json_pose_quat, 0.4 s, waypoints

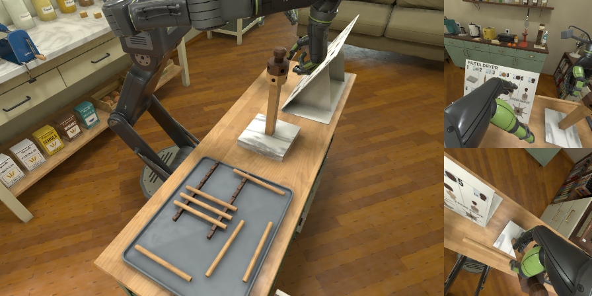R 554 -151 1097, -68 18 -71, 67 -22 -71, 22, tips 15 28 124, 23 65 125, 6 65 125, -10 40 66, -22 39 59. L 465 55 1141, 21 -62 -76, -95 -31 -1, 96, tips 15 12 123, 21 -106 124, 4 -106 125, -13 -107 122, -28 -104 102. Base. Camera 589 -935 1486, -24 67 -70, 95 30 -3
{"right": {"position": [0.554, -0.151, 1.097], "rotation": [0.297, -0.745, -0.547, 0.240], "gripper": 0.022, "thumb": [0.015, 0.028, 0.124], "index": [0.023, 0.065, 0.125], "middle": [0.006, 0.065, 0.125], "ring": [-0.010, 0.040, 0.066], "little": [-0.022, 0.039, 0.059]}, "left": {"position": [0.465, 0.055, 1.141], "rotation": [0.201, 0.759, -0.552, 0.282], "gripper": 0.096, "thumb": [0.015, 0.012, 0.123], "index": [0.021, -0.106, 0.124], "middle": [0.004, -0.106, 0.125], "ring": [-0.013, -0.107, 0.122], "little": [-0.028, -0.104, 0.102]}, "base": [0.000, 0.000, 0.000]}

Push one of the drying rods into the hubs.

{"right": {"position": [0.596, -0.256, 1.105], "rotation": [0.278, -0.868, -0.367, 0.186], "gripper": 0.023, "thumb": [0.015, 0.027, 0.124], "little": [-0.021, 0.039, 0.060]}, "left": {"position": [0.465, 0.054, 1.141], "rotation": [0.201, 0.759, -0.552, 0.281]}}
